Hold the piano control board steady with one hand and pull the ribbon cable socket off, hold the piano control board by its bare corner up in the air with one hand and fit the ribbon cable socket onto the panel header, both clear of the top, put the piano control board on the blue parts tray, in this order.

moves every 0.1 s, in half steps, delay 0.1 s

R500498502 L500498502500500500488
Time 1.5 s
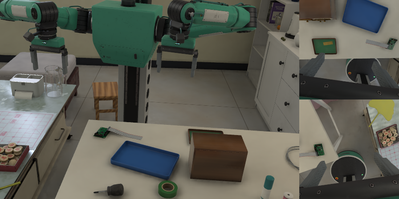C525 R413613534500600501403500522110e352569604 L529601519500600500403500522110e598562579

L483504507500508500500
L460512512500522500500
R497498504 L432524517500538500500
L409532522500548500500e455500464
L401538524498554500500e444500459
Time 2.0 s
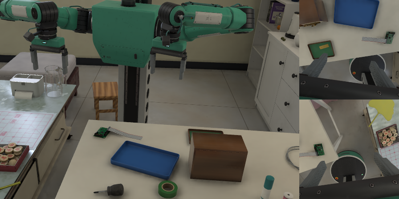C525 R413613534500600501403499522110e352569604 L517606521500600501411500545098e592562574

L399540524498556502500e442504458
L405544523500556502500e440512458
L407550523500558500500e438516458
L411558522500556500500e436518459
L414562520500556502500
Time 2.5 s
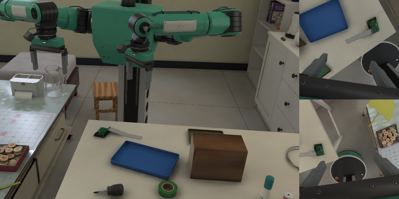C525 R412613534500600501403499522110e352569604 L491620527501600500445500584098e577564564

L420566519500554502500
L422570520500554502500
L430574519500552502500
L441578515498548500500e444538473
L449580512498542500500e451536478
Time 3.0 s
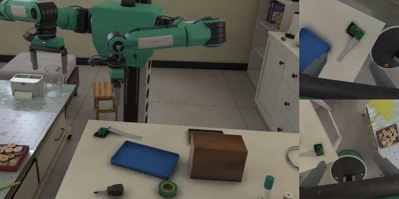C525 R412613534500600501403499522110e352569604 L472639531501600500490500600098e561573556

L460580512500538502500e458542481
L468584511500536502500e466548484
L476586508500532502500e470548487
L481576507500526500500e474548488
L485562506498522500500e477542490
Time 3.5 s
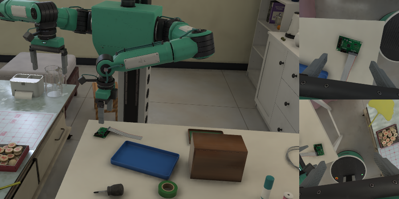C525 R412613534500600501403500522110e352569604 L464661533500600501521499598098e552585552

L491540505498514502500e485522495
L497518504e492510499
Le498504500
L500496502500500500500
hold
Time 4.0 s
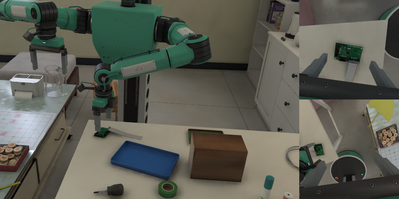C525 R412613534500600501403500522110e352569604 L462667533500600500527500596098e551587551

L502512498
L507530495500500500492
L507542495
L504542499
L502530500
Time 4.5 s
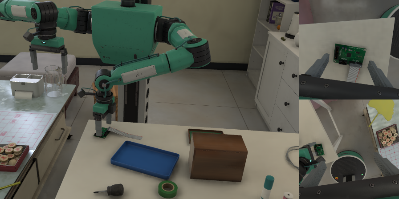C525 R412613534500600501403500522110e352569604 L463674532500600500527500596090e550592551

L500516502
hold
hold
L502498502500500500460
L502498502500500500460
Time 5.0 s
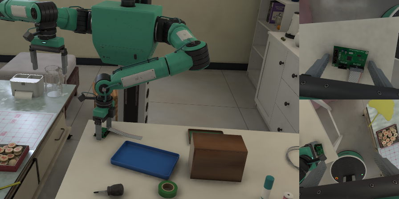C525 R412613534500600501403500522110e352569604 L463677532500600500527500596087e550593551

L500498502500500500460
L500498502500500500490
L500498502500500500490
L502498502500500500490
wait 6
L502496502
hold
hold
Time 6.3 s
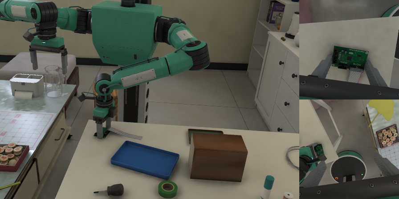C525 R412613534500600501403500522110e352569604 L463676532500600500528500596074e550593551

R502500502498500498460 L500494502
R510508500496502489460 L500480502
R518516499492502476460 L502460502
R527524498488504464460 L502440500e508466503
R533528499485504455476 L502430498500498500500e504462503
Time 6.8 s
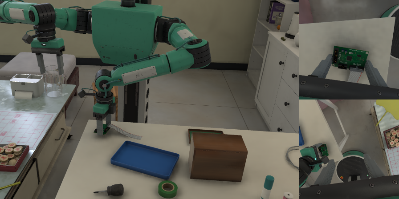C525 R416616534515599495404516523046e347575607 L464669532500600500527500596074e551589551

R535530498483504453500 L502428498500492500500e502466502
R535530498484506451500 L502436498500486500500e505468505
R535530498484506451500 L504446499500476500500e503474505
R535526496484504451500 L505454497500466500500
R535524496484504451500 L505462497500456500500
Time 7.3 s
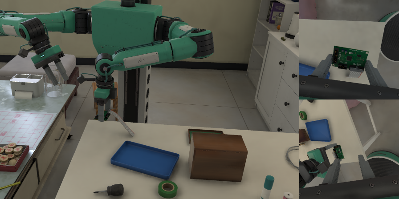C525 R424624533551584482419554523043e338589613 L464655531500600500514500599074e553582552

R535526498484506451500 L507470495500448500500
R533524497484506451500 L507472495500446500500
R531524497482506450500 L507472495500444500500e501478504
R531524499484504451500 L505474495500444500500
R531524499484504451500 L505472493500444500500
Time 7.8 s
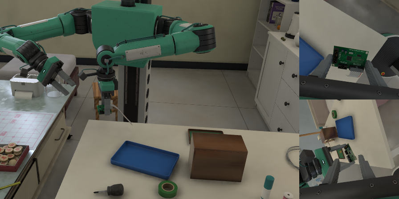C525 R433631531582546467456588514043e332615624 L465646530500600499462501592074e554576554

R531522499483504453500 L507474495500444500500
R531520497483506455500 L507474495500444500500
R531518495486506459500e540606519 L507474495500444500500e499480506
R534516493489504466500 L507472495500446500500
R538510490492502474500 L505476497500454500500
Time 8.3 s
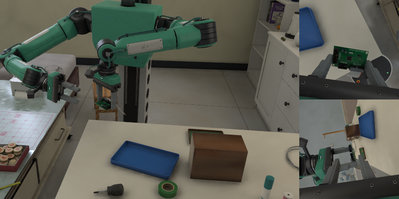C525 R440636530591511460490599504043e337637629 L466640528500600499424501565074e555572554

R543506487494502485500e556570491 L505484497500464500500
R545500483495502491500e550546480 L504490499500480500500
R548500481
R550498482
R548498481500500500487
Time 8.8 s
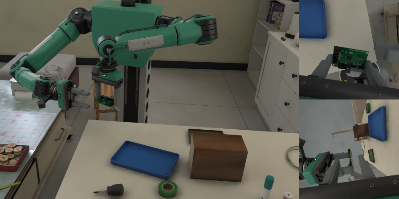C525 R453637525591499459500600500043e350651624 L467638527500600499412501548074e555569555

R541498484
R532498489
R517498495
hold
hold
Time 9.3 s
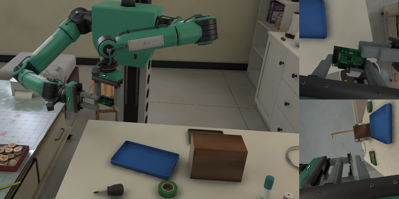C525 R459638522591499459501600500030e355651619 L467638527500600499412501548074e555569555

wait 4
R502496502
hold
R501496504
hold
hold
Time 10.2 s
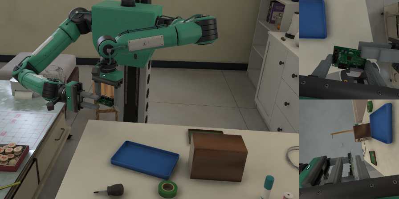C525 R460637522591499459500600500030e355651619 L467638527500600499412501548074e555569555

hold
R508500501500500500491
R516504501500500500486
R516504501
hold
R502498502
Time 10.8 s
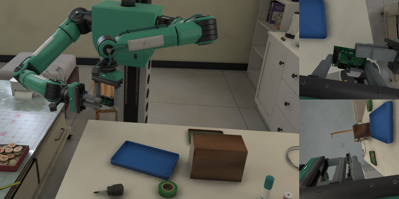C525 R462638522591499459501600500016e356652618 L467638527500600499412501548074e555569555

R502498502500502500485
hold
L500498502500498502500
hold
hold
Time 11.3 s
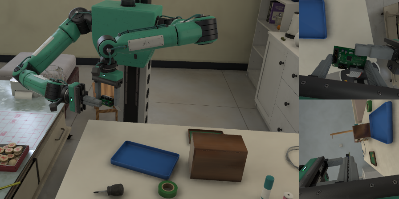C525 R462638522591500459500600500001e356651618 L467637527500600499412501548074e555569555

hold
R500498502498500500500
hold
hold
hold
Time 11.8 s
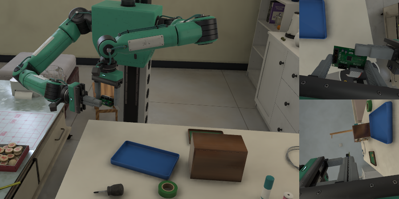C525 R462638522591500459500600500001e356651618 L467638527500600499412501547074e555569555

hold
hold
hold
hold
hold
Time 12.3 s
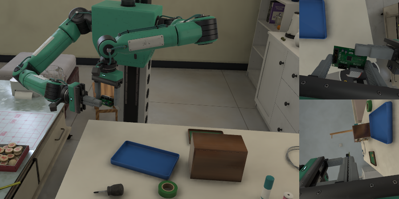C525 R462638522591500459500600500001e356651618 L467638527500600499412501548074e555569555

hold
hold
hold
hold
hold
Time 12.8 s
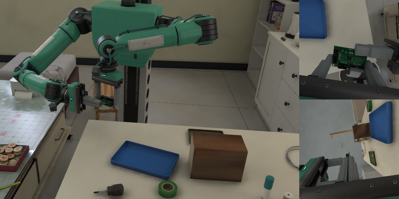C525 R462638522591500459500600500001e356651618 L467638527500600499412501548074e555569555

hold
hold
hold
hold
hold
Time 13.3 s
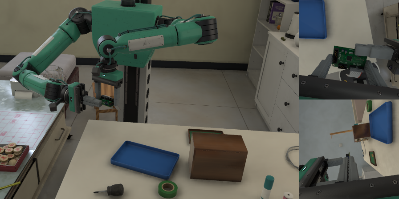C525 R462638522591500459500600500001e356651618 L467638527500600499412501548074e555569555

L502498502500500500510
L502498502500500500508
hold
hold
L500496502
L500490502
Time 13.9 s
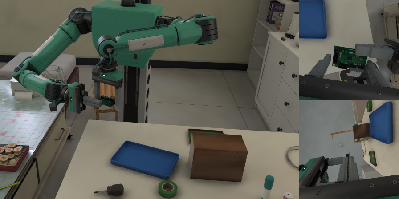C525 R462638522591500459500600500001e356652618 L467638527500600499412501548082e555569555

L499482504
L499476506
L496478510500500500486
L491488517502500500500
L488496522502500498474
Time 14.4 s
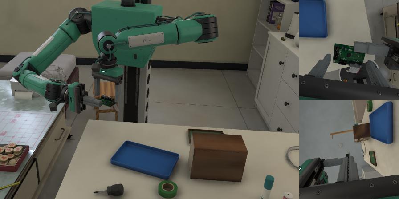C525 R462638522591499459500600499001e356652618 L467634528500600499412500547076e556568556

L488500522502500498500
L491502519502500498487
hold
L499502504
hold
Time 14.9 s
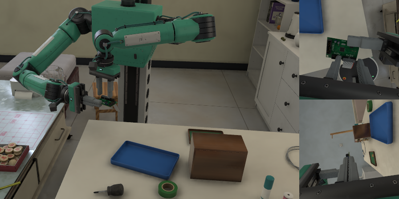C525 R462638522591499459500600499001e356652618 L464634532501600501412501547037e553568555

L502500502
hold
hold
L500500502498500500500e496494501
L500500502496500499500
hold
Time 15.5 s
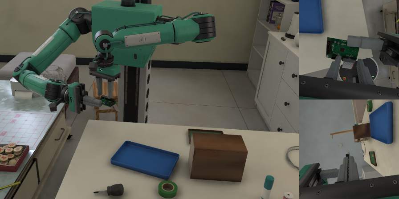C525 R462638522591499459500600499001e356652618 L464634532501600500412501547037e553567556

hold
R502498502 L502498502
L502498502500500502463
hold
hold
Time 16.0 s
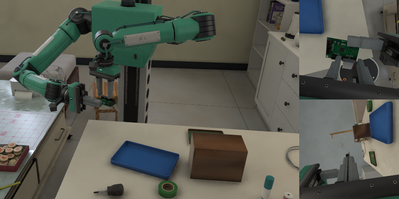C525 R462638522591499459500600499001e356652618 L464634532501600499412501547030e554567556

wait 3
R497498504 L502496500
R495498505 L504496499
R495498505 L506494499500500502500
R495498505 L509494497501500504500
L509496497503500507500
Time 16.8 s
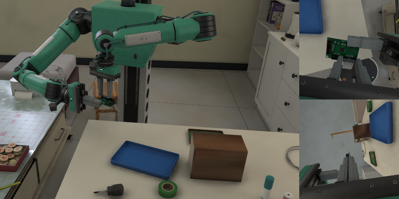C525 R462638522591500458500600500001e356651618 L464634532500600500412500548029e554567556

L507496497503500507500
R497500504 L504496499
R500500502 L500496502498498498500
R504500501 L495498505497498495500
R508500499 L491498507497500493500
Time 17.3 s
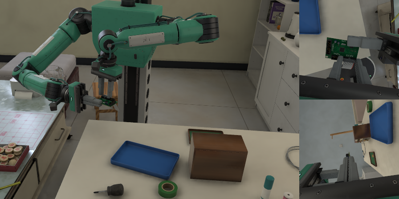C525 R462638522591499458500600500001e356652618 L464634532496600501412496548029e556568556

R509498497 L493496507495500491500
L493494507496500489500
L493494507494502489500
L495496507495502491500
R506500501 L499496504497502495500
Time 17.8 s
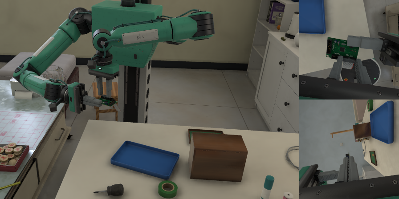C525 R462638522591499459501600499001e357652618 L464633532506600497412506547029e551565556

R502500502 L504496503500502500500
R497500504 L506496499503502505500
R495500505 L509496497503500507500
R493500505 L509496497505500509500
L509494497506498511500
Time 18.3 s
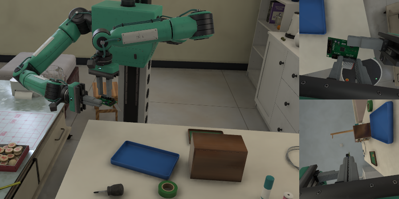C525 R462638522591499458501600500001e356652618 L464633532504600497412505548029e552565556

L506494499506498511500
R495500505 L504494499504498511500
R497500504 L502494500501498504500
R502500502 L500494502498500498500
R502500500 L497494504495500491500e478482500
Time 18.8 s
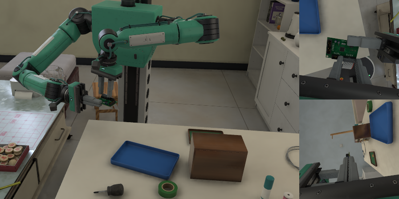C525 R462638522591499458501600500001e356652618 L465633532495600502412495548029e556568556

R504500501 L495494505495500491500
L495492503495500491500
L497490504497500495500
R502498500 L502490502
L504490501502500502500
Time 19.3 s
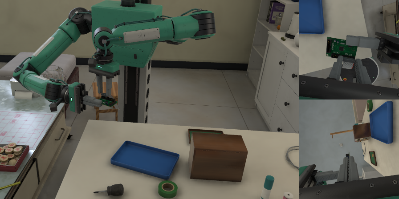C525 R462638522591499459501600500001e356652618 L464631532502600498412502548029e553564556

R497498504
R499498504
hold
hold
L502498502
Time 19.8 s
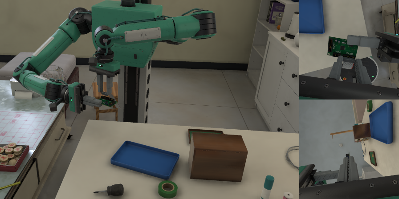C525 R462638522591499459500600499001e356652618 L464630532501600499412501548029e553565556

hold
hold
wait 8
L502498498498514500500
L507498495498530500500
L509496491500546500500
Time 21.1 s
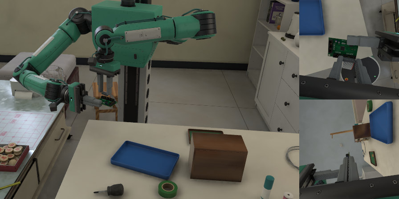C525 R462638522591499459500600499001e356652618 L465630531501600498418502557029e554565556

L510496487500554500500
L512496488498558500500e503512496
L512496488498558500500e506508499
L512498488498558500500e506508499
L512498488498560500500
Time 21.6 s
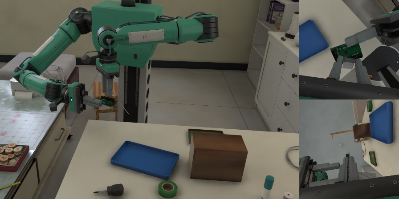C525 R462638522591499459500600499001e356652618 L467630528500600498452502588029e556568556

L510498487498560498500
L510498487498560498500
L510498487498558500500
L512500488498558500500e508512499
L512502488498558500500e506510499
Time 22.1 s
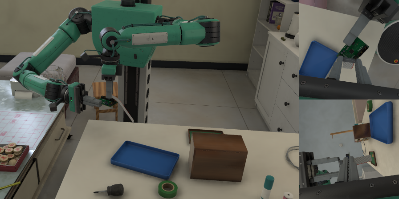C525 R462638522591499459500600499001e356652618 L470630524500600497510503599029e559572555

L510504489498558500500e506510499
L509504491500550500500
L507502493500538500500
L505500497498520500500
L502500500498508500500
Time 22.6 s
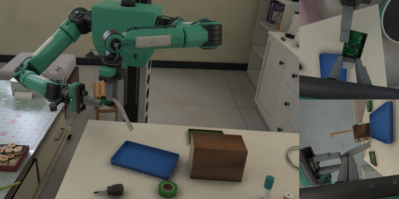C525 R462638522591499459500600500001e356652618 L472631521499600497547503588029e561574555

hold
hold
hold
hold
hold
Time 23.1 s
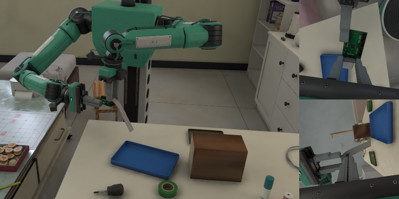C525 R462638522591499459500600499001e356652618 L472631521499600497548503588029e561574555

hold
hold
L502502502502502498500
L504506503505502497500
L504506503505502497500
L502504500
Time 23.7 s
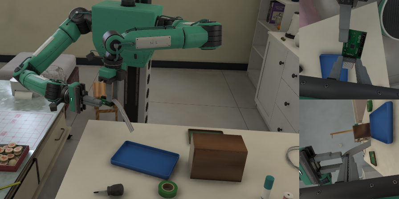C525 R462638522591499459500600499001e356652618 L473632521500600499548501587029e560574555

L502504502
L502504502498500502500
L497506504
L495506505499500504500
L493508503499500506500
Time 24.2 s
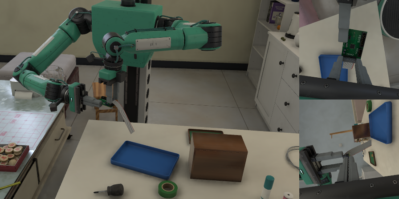C525 R462639522591500459500600500001e356652618 L473633521500600499549501587029e560575555

L496508501497500508500
L498512498490500511500
L500514498486502512500
L502514498499500504500
L500512498515500492500
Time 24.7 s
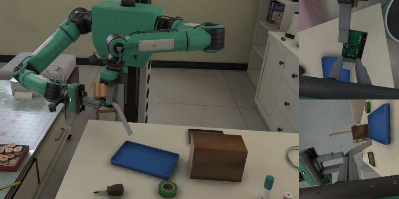C525 R462639522591501458499600500001e355651618 L472635521492599493549510587029e564577556

L498514498522500487500
L498512498518500489500
L500510500502500498500e488504496
L502510500485500508500e519500505
L502510502473500514500e535500510
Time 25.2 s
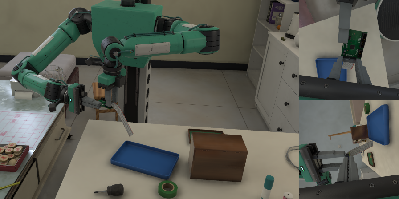C525 R461640521590502457498600500001e355650618 L472636520497600504549498587029e561577555

L502510500471500514500
L500510500482500509500
L500508498495500503500
L500508500507500495500
L500508500516500490500
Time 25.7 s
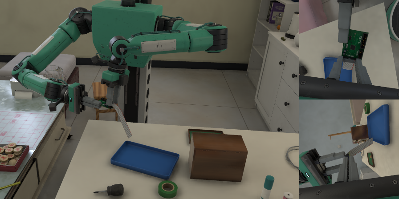C525 R462640522590502457498600500001e355650618 L472636521490599491549513586029e565577556

L500510500518498489500
L500510500513498492500
L502508500498498500500
L502506500485500508500
L502504502489500504500
